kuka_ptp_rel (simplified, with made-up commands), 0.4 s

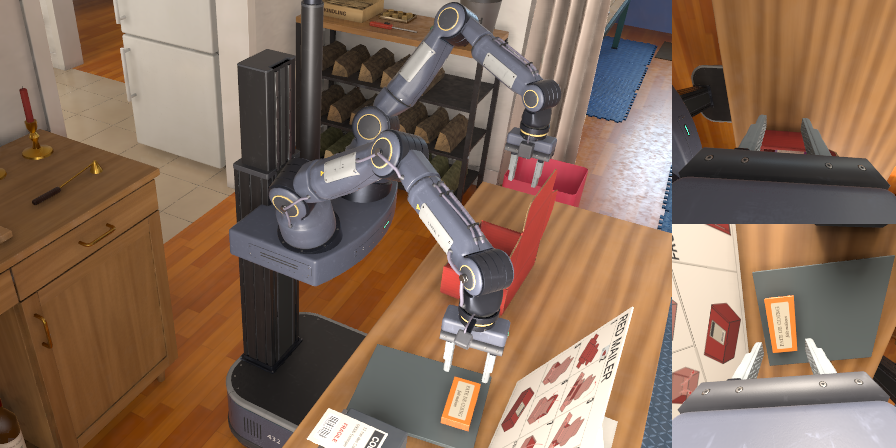R joints -1 53 -53 51 23 78 -133, 581 -447 96, 0 0 -100, -99 -13 0, 60. L joints 5 27 21 89 -30 74 -68, 486 191 162, -1 0 -100, 100 -4 -1, 50. Torso joints 492. Base. Camera 783 -1352 990, -39 74 -55, 87 49 3

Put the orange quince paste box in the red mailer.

R: PTP_REL {A1 2.23, A2 1.88, A3 0.96, A4 -2.01, A5 0.31, A6 -0.44, A7 -1.07}
